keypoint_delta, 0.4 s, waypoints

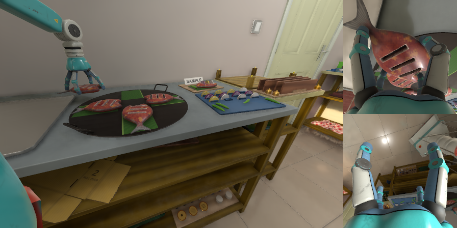R 435 -92 -163, 0 100 0, -77 0 64, 126, tips 0 -73 123, 72 0 123, 0 72 123, -72 0 123. L -383 153 556, 0 100 1, -9 -1 100, 96, tips 0 56 124, 78 0 121, 0 -53 123, -76 0 121. Base. Head 40 27. Camera 219, 0 45 89, 100 0 0

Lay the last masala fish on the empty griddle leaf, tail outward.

R500500500i500500500 L581500531557500476445500526t500491500i499500501m500514499r500500500 B500500500
